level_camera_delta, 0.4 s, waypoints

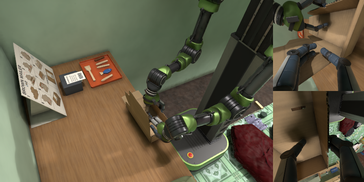R 163 981 691, 36 93 -11, 85 -28 44, 46, tips 0 -43 151, 12 19 146, -12 21 146. L 120 899 556, -42 58 70, 29 82 -50, 11, tips 0 14 145, 12 -13 147, -12 -15 147. Base. Camera 1019, 4 76 65, 100 -5 0

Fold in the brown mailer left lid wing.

R504513503503500495504t500494500i500499500m500497499 L563500501500500500501t500500500i500500500m500500501 B500500500
